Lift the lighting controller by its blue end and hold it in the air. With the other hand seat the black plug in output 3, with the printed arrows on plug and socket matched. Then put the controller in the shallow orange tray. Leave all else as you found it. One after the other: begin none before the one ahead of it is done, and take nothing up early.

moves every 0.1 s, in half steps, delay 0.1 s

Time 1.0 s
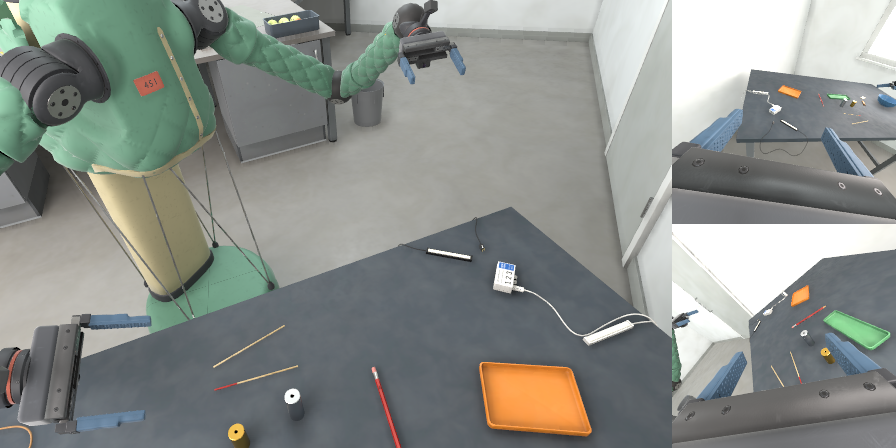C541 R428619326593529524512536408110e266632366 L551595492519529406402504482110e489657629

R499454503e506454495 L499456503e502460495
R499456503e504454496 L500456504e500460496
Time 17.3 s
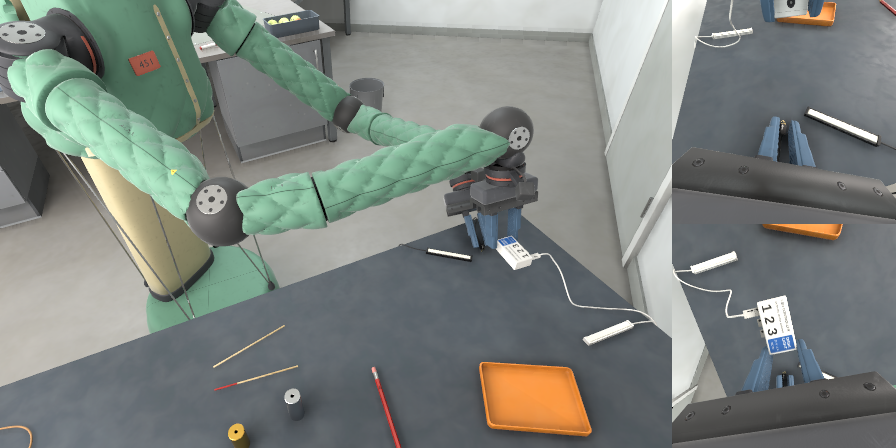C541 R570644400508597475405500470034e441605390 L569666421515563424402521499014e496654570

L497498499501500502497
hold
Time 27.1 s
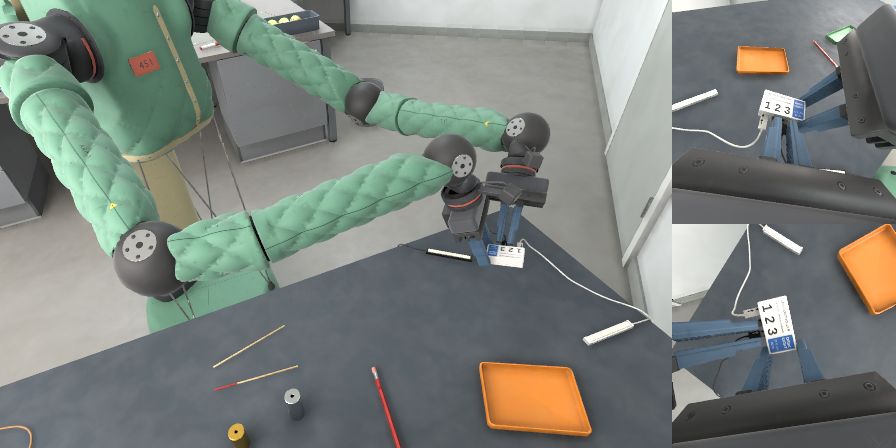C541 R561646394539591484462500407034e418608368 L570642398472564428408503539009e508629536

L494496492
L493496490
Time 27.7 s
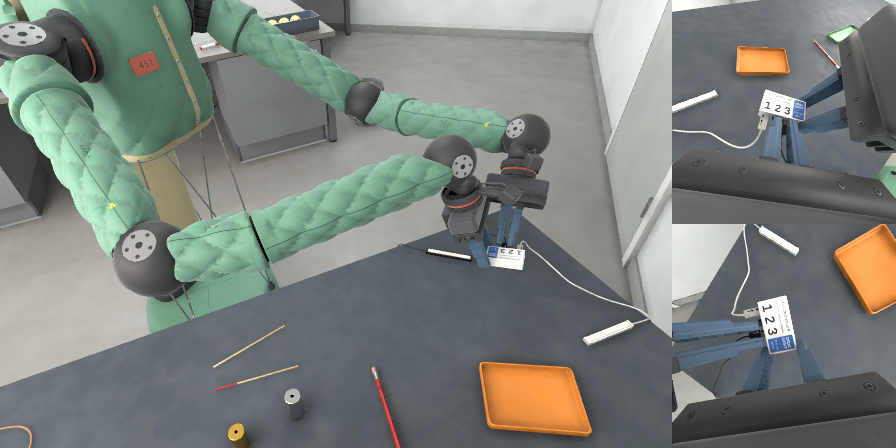C541 R561646393538591483461499408034e418608368 L569642397473565429408503539009e508628535

L498496505
L500496509
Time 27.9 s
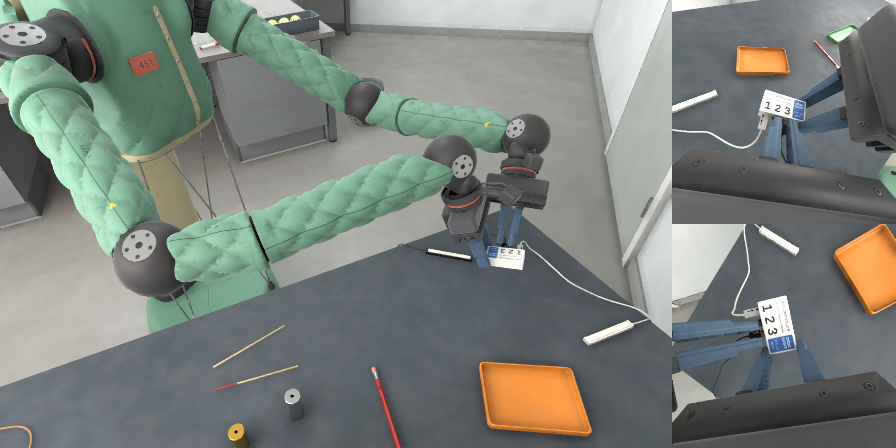C541 R561646393538591483461500408034e418608368 L570642397473565429408503539009e508628535

L501496511
hold
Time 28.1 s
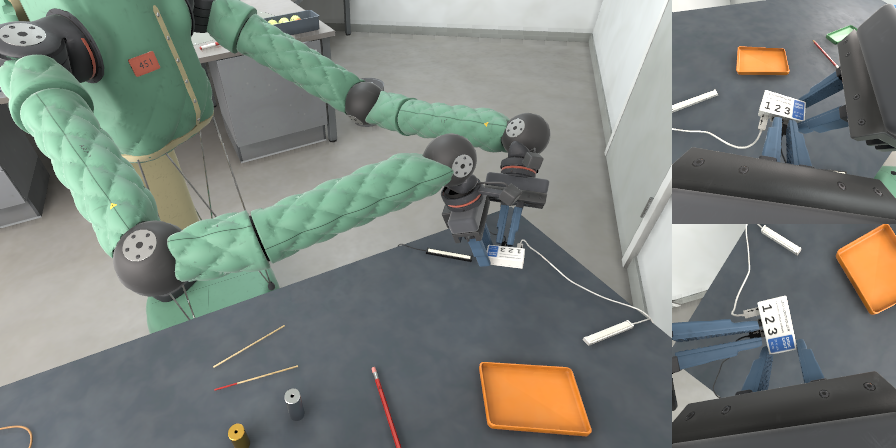C541 R561646394539591484462500407034e418608368 L570642397472564428408503539009e508629536

hold
hold
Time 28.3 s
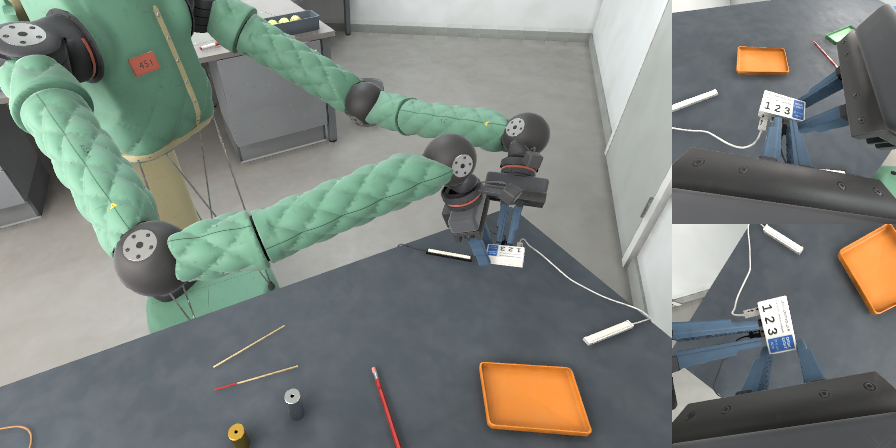C541 R561646394539591485463500407034e418608368 L570642398472564428408503539009e508629536

L499496503500500500510
L500496504500500500505
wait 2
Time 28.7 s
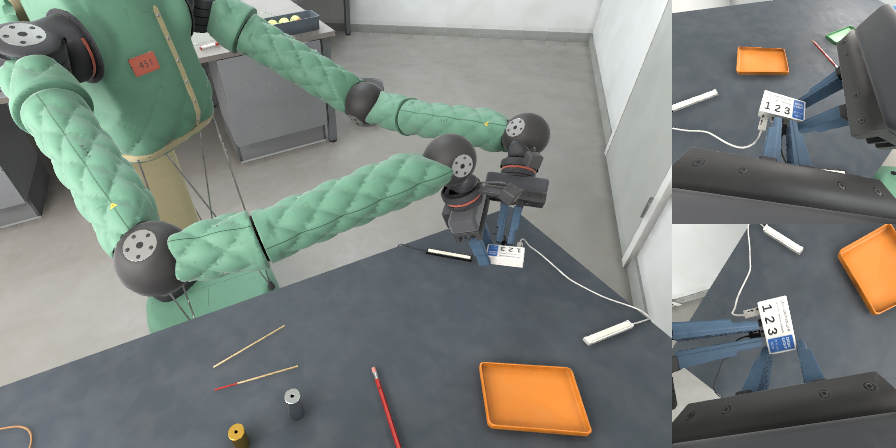C541 R561646394539591485463500407034e418608368 L570642398472564428408503539012e508629536

hold
hold
L504482516
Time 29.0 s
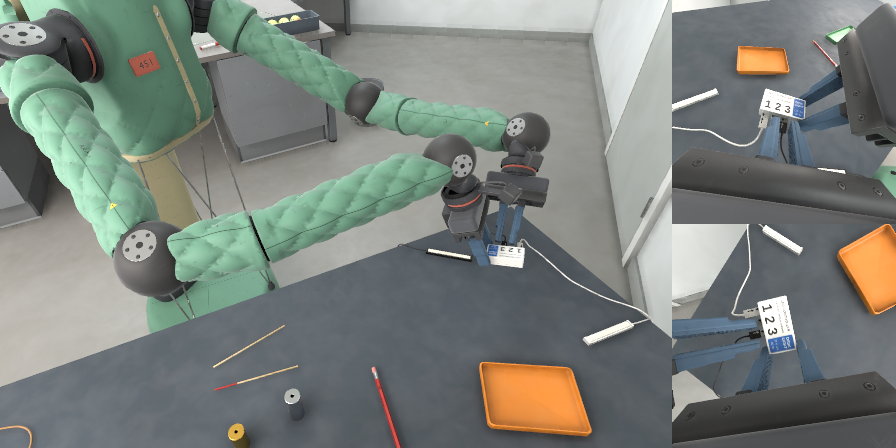C541 R561646394539591484462500407034e418608368 L570642398472564428408503539014e508629536

L509464531500500500513
L514440545
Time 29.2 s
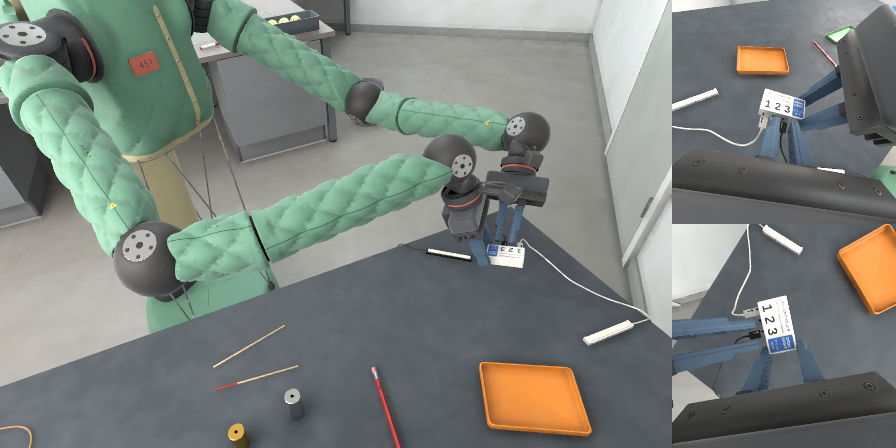C541 R561646394539591484462500407034e418608368 L570641399472564428408503539014e508629537

R497496499 L515424546500500500526e516474510
R498496479501502502500 L517414547e517468507
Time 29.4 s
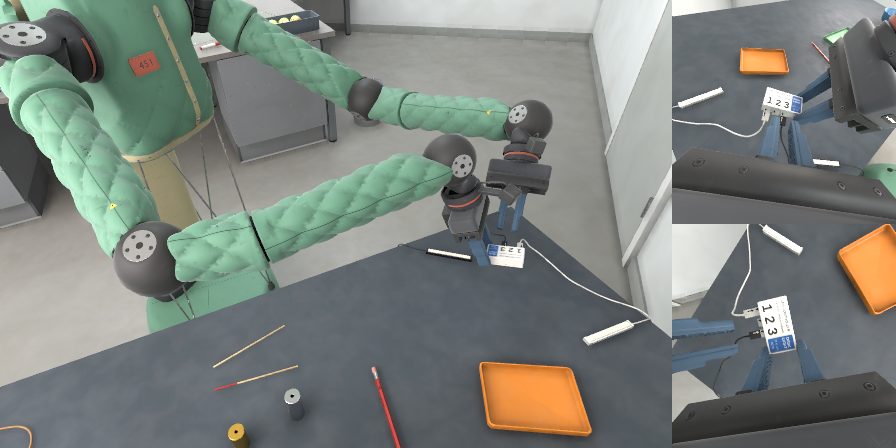C541 R561646394539591484462500407034e418608368 L572636404472564428408503539017e510627541

R498498452502504504500 L513418543500500500506e518466504
R499498422503504505500 L509436531
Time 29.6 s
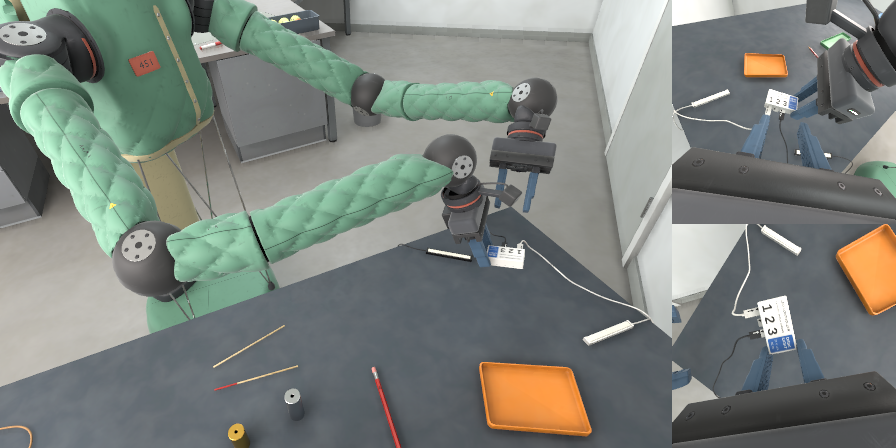C541 R561646392538591484462500408034e418608368 L574627409472564428408504539040e512625544

R498500403503504505500 L506458521
R498498394503506505500 L503478510
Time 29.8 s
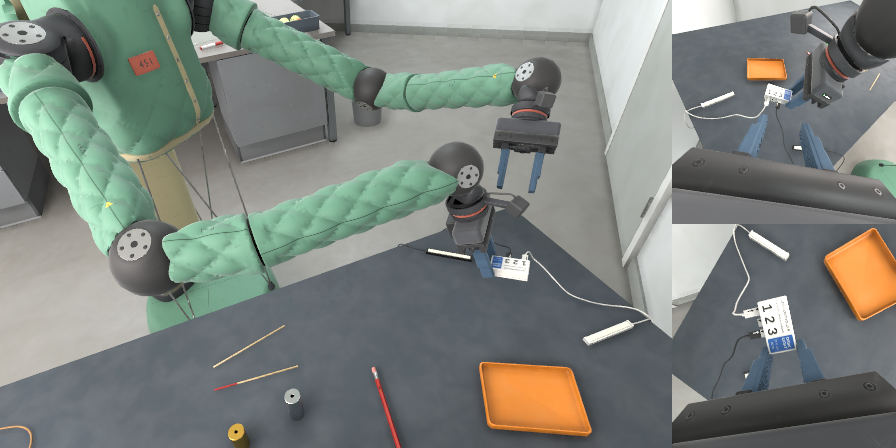C541 R561646384536592485461500408034e417606367 L575619412473564428408504538045e514622546

R497498392502506508500
R498496391502506508500 L496496502
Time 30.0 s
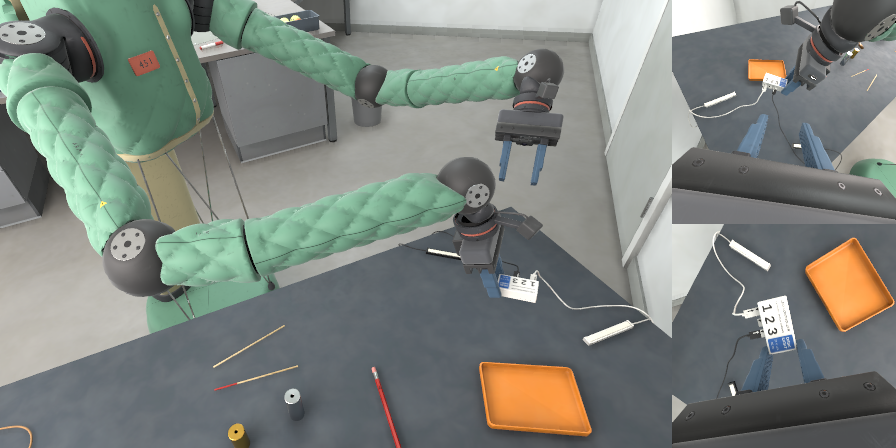C541 R561647372534593485459501409034e416605365 L576617413473564428408503538045e514621547

R498498394504506507500
R497500392503506505500
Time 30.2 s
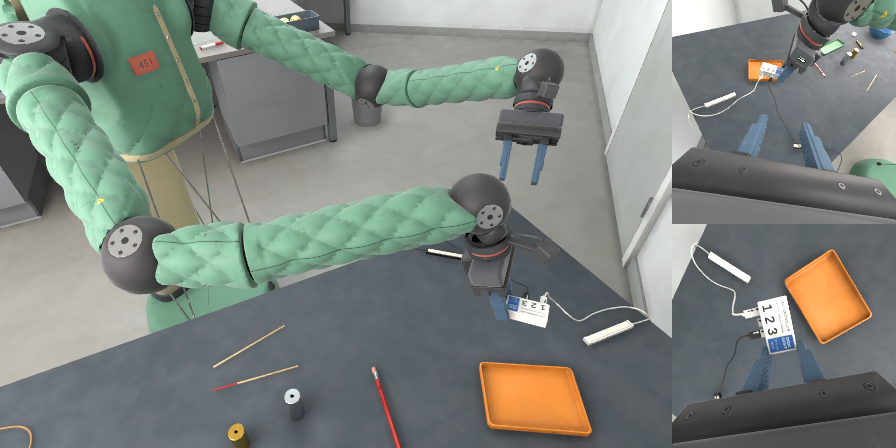C541 R561647361530594486457500410034e417602365 L576617413472564428408503538045e514621547

R497504396501506506500
R499528418501506506500
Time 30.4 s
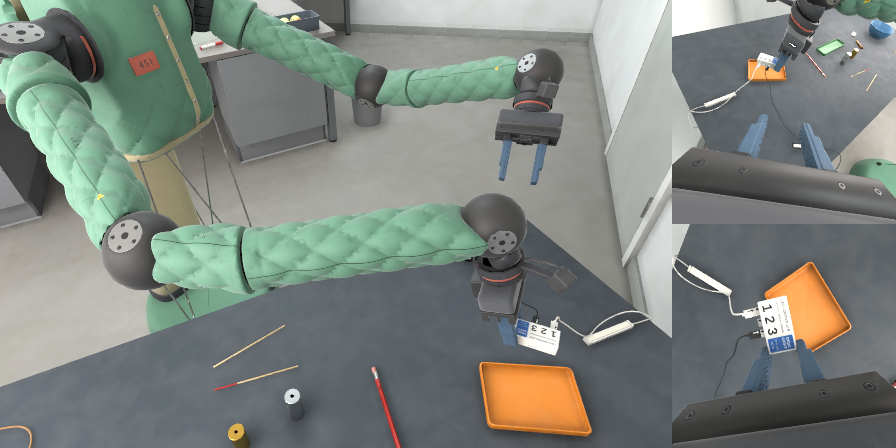C541 R561647349528595487455501411034e418600365 L576617413472564428408503539045e514621547

R499554445 L499496503
R498558474
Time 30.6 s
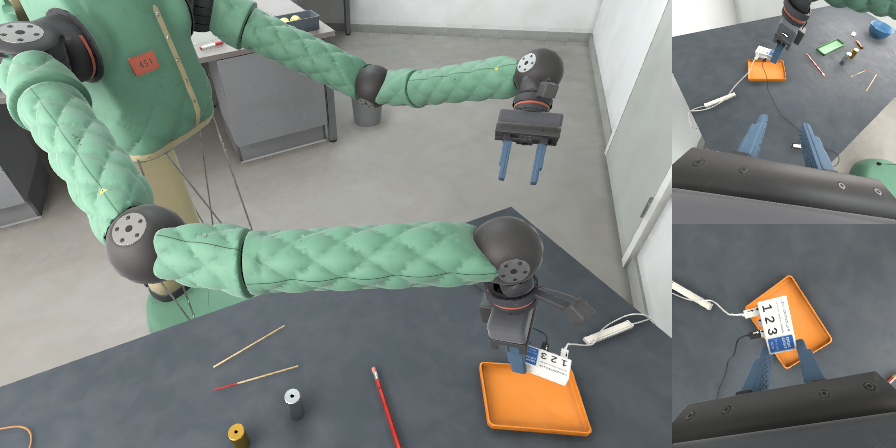C541 R561650339525596487453500412034e421598367 L576617413472564428408503539045e514621547

R497542495
R497522504
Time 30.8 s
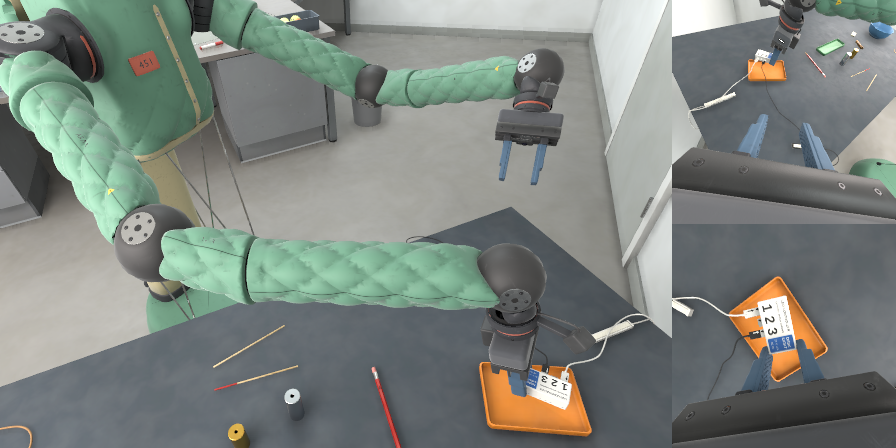C541 R561657335524596487453500412034e422600368 L576617413472564428408503539045e515621547

R497504504500500500500
hold
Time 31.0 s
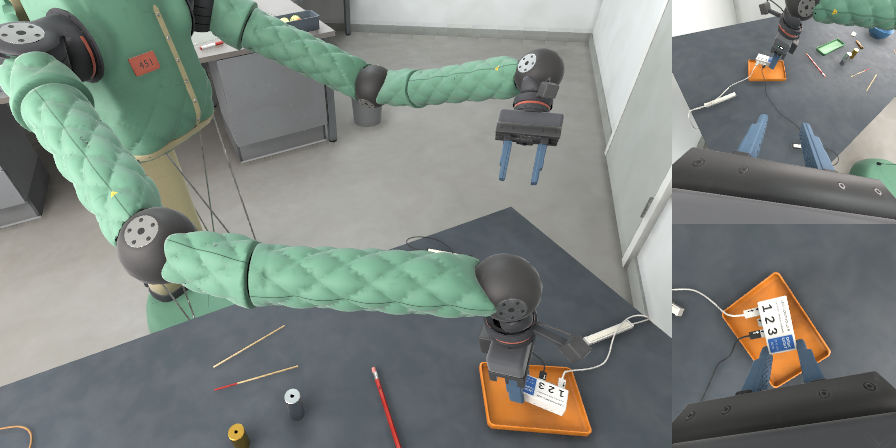C541 R561660335525596487453500412034e422601368 L576617413472564428408503539045e515621547

hold
hold
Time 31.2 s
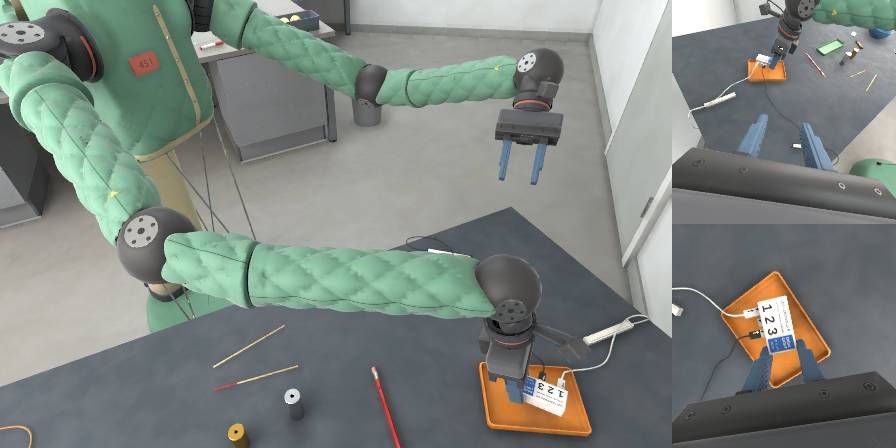C541 R561660335524596487453500412034e422601369 L576617413472564428408503539045e515621547

hold
R497512504
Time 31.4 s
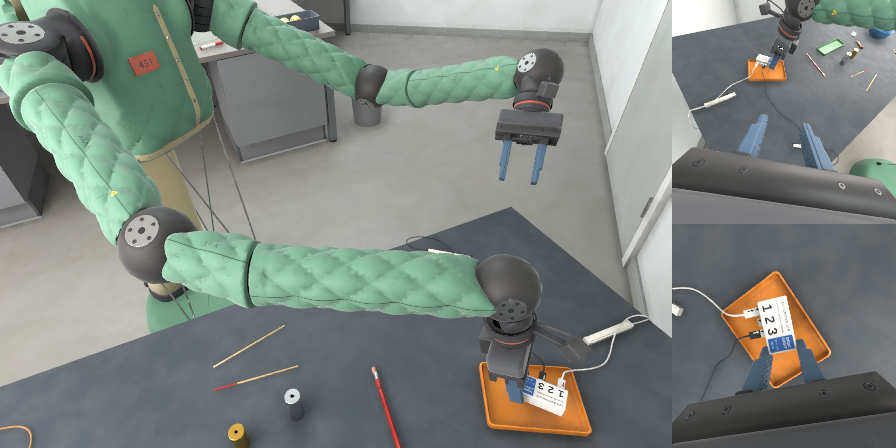C541 R561660335524596487453500412034e422601369 L576617413472564428408503539045e515621547

R498528505
R498532505
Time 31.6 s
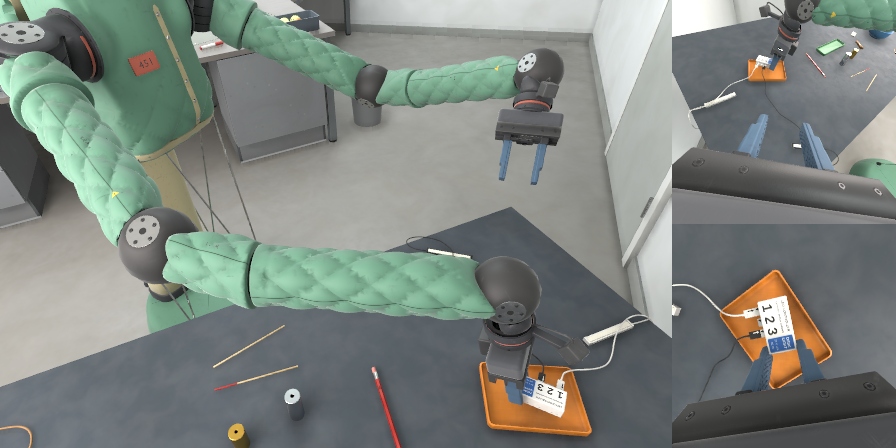C541 R561663335524596487453500412034e422602369 L576617414472564428408503539045e515621547

R499520503500500500515
R496510502
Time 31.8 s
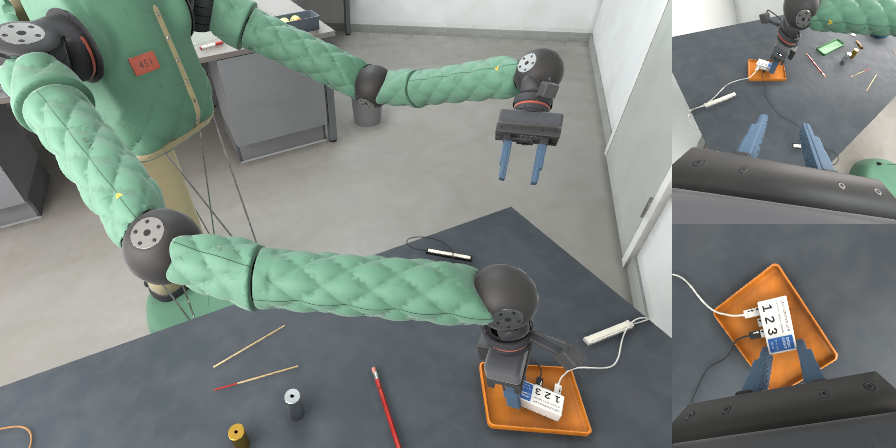C541 R561666335524596487453500412034e422603370 L576617413472564428408503539045e515621547

hold
hold
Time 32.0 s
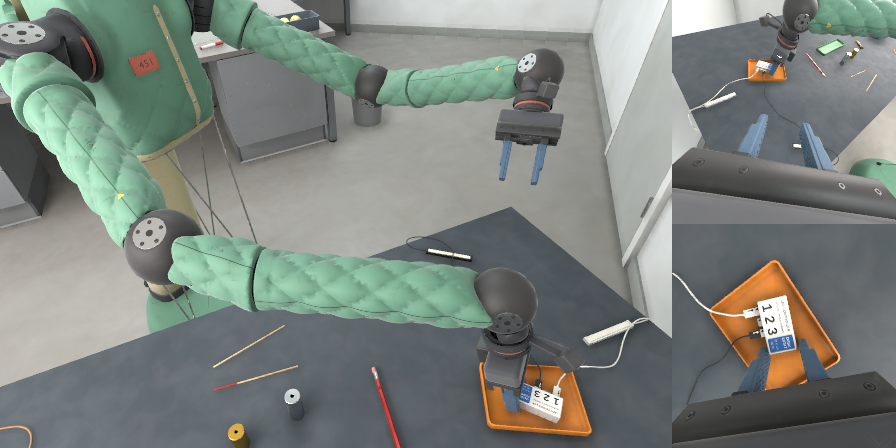C541 R561667335524596487453500412049e423604370 L576617413472564428408503539045e515621547

hold
hold
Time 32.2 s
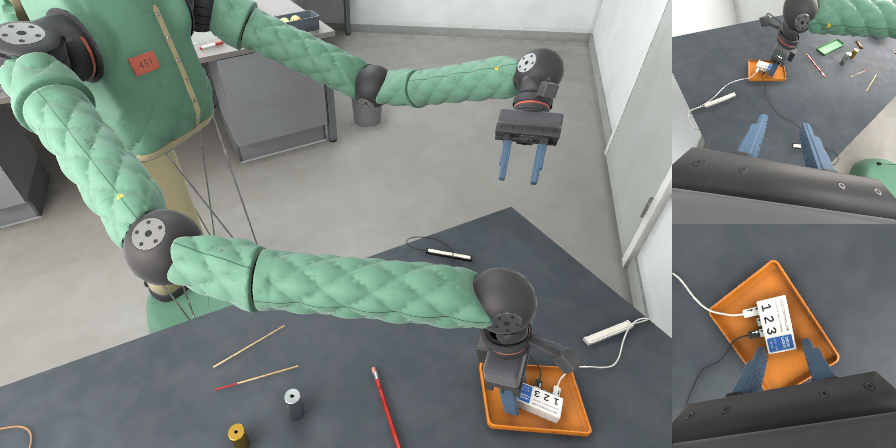C541 R561667335524596487453500412049e423604370 L576617413472564428408503539045e515621547

R499496503
R499492503
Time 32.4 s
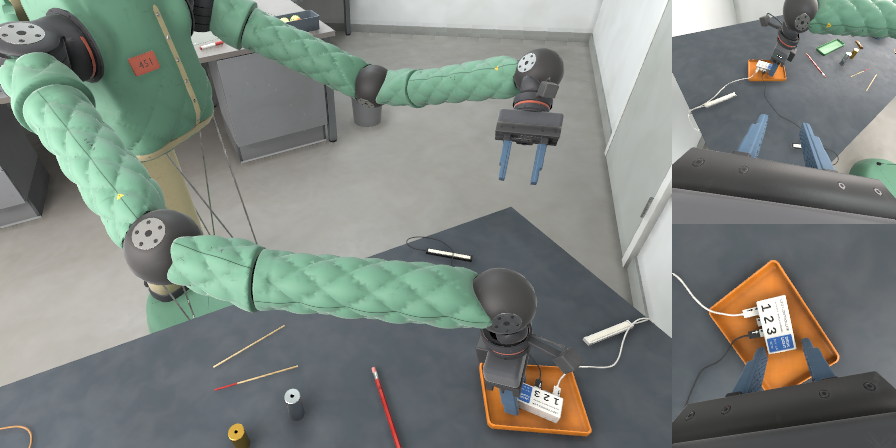C541 R561667335524596487453500412049e423604370 L576617413472564428408503539045e515621547

R496474504500500500503
R489452505500500500512
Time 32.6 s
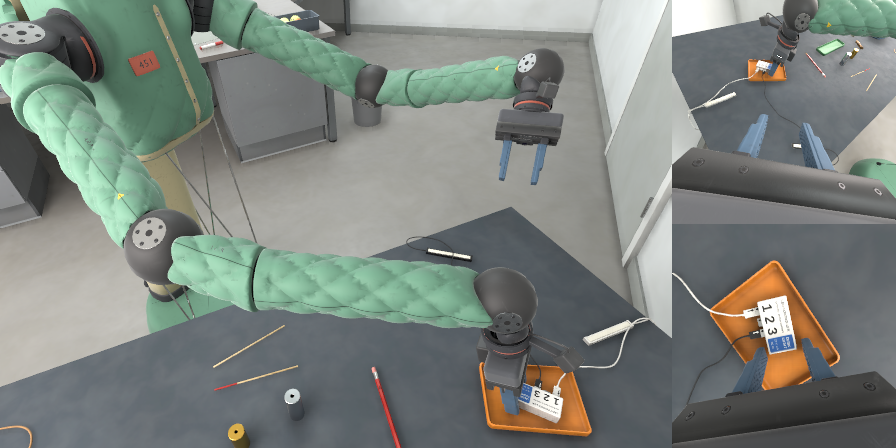C541 R561667335524596487453500412049e423604370 L576617413472564428408503539045e515621547

R486430507e510486502
R485416510500500500519
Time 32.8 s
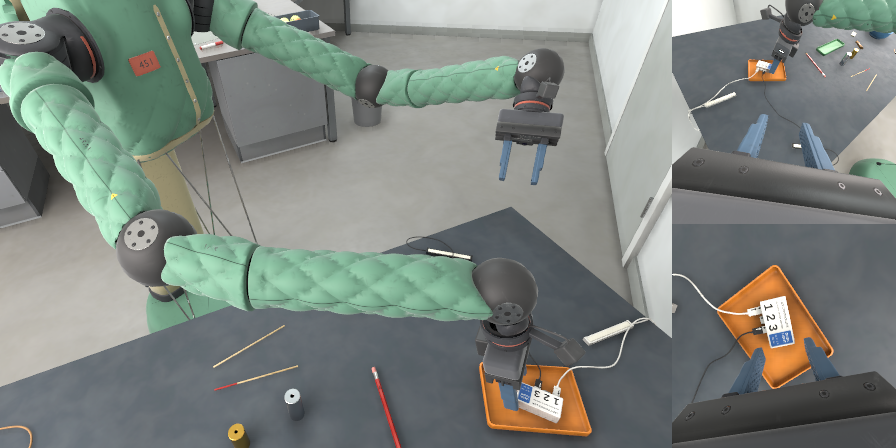C541 R560661336524596487453500412061e421603368 L576617413472564428408503539045e515621547

R483410511
R486412512500500500506
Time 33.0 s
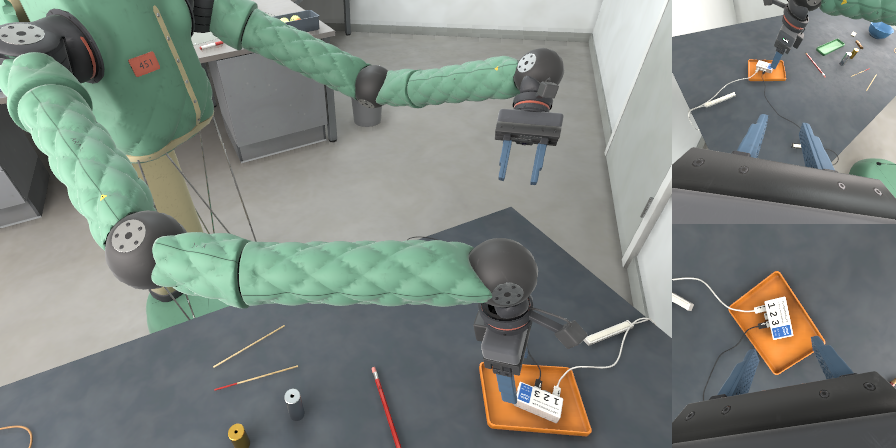C541 R558652337524596487453500412074e419601366 L576617414472564428408503539045e515621547

R487432509
R492454506
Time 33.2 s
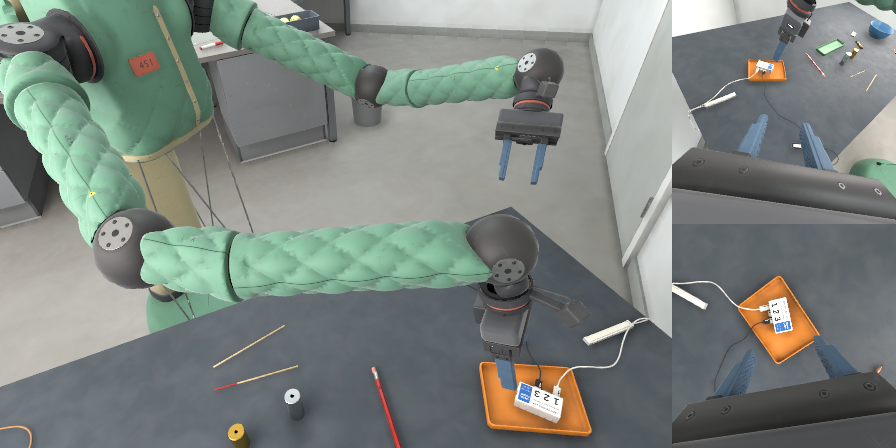C541 R557643338524596487453500412080e417597363 L576617414472564428408503539045e515621547

R496474504
hold
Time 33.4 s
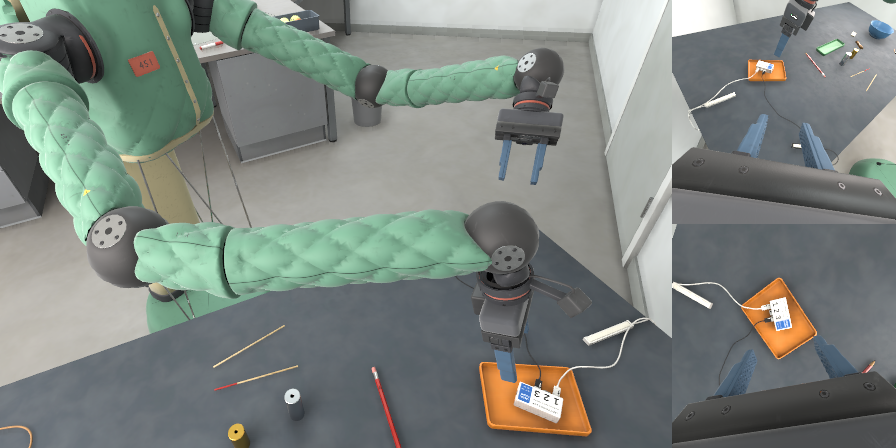C541 R556639338524596487453500412080e416596362 L576617413472564428408503539045e515621547

hold
hold
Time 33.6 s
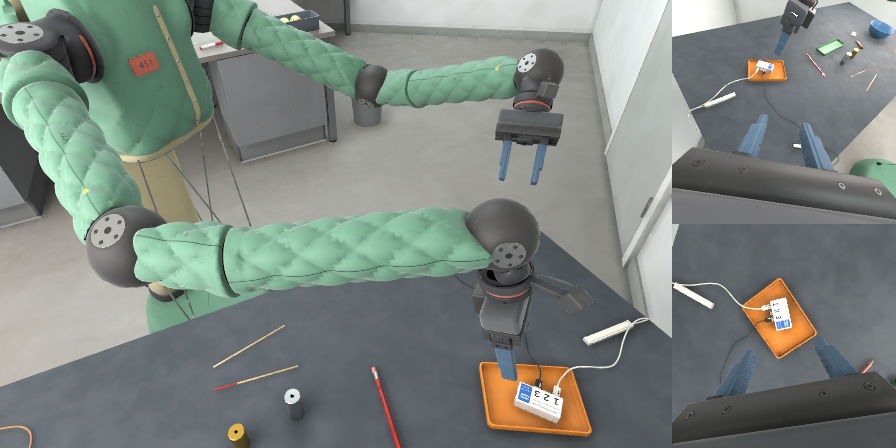C541 R556639338524596487453500412080e416595362 L576617413472564428408503539045e515621547

hold
hold
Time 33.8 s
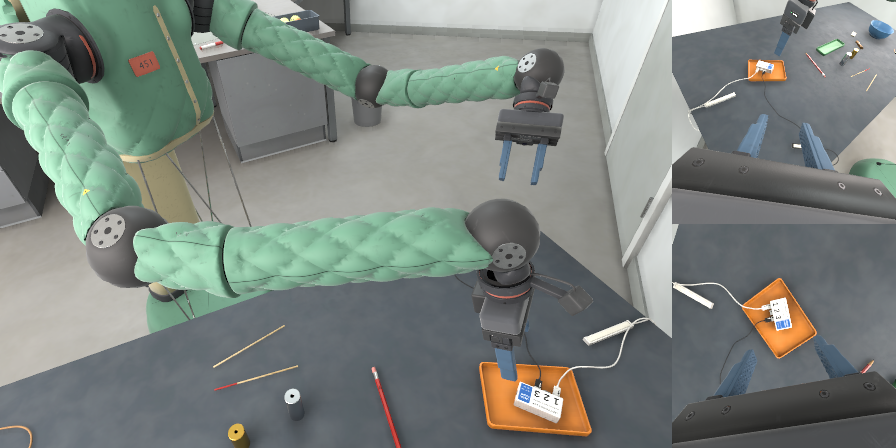C541 R556639338524596487453500412080e416595362 L576617413472564428408503539045e515621547

hold
hold
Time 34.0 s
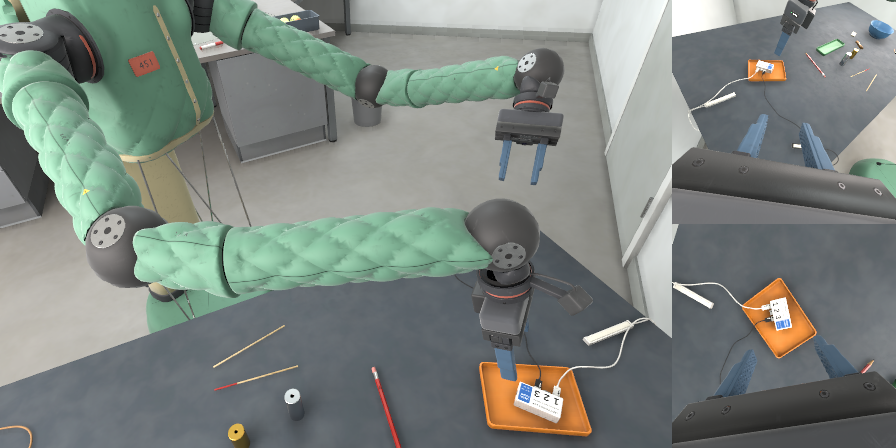C541 R556639338524596487453500412080e416595362 L576617413472564428408503539045e515621547

hold
hold
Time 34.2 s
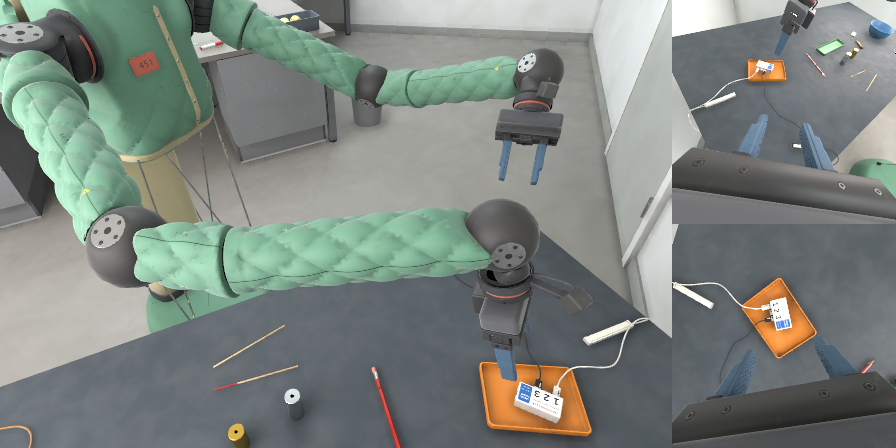C541 R556639338524596487453500412080e416595362 L576617413472564428408503539045e515621547

done
